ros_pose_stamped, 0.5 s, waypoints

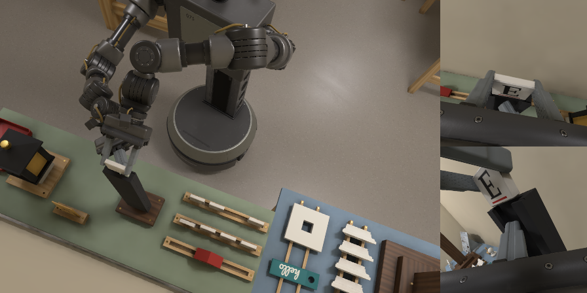R 705 108 357, 59 81 3, 78 -55 -31, 0. L 720 114 438, 82 17 -55, 20 -98 1, 57. Base. Camera 857 448 1227, -38 -16 -91, -54 84 7
right_pose: {position: {x: 0.7052, y: 0.1077, z: 0.3574}, orientation: {x: -0.662, y: -0.214, z: -0.580, w: 0.424}}
right_gripper: {position: 0.0000}
left_pose: {position: {x: 0.7202, y: 0.1137, z: 0.4382}, orientation: {x: -0.874, y: -0.091, z: -0.475, w: 0.046}}
left_gripper: {position: 0.0570}
base: {forward: 0.0000, left: 0.0000, turn_left: 0.000}

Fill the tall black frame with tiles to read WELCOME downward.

right_pose: {position: {x: 0.7050, y: 0.1075, z: 0.3575}, orientation: {x: -0.662, y: -0.214, z: -0.580, w: 0.424}}
left_pose: {position: {x: 0.7201, y: 0.1132, z: 0.4274}, orientation: {x: -0.874, y: -0.091, z: -0.475, w: 0.046}}
left_gripper: {position: 0.0474}
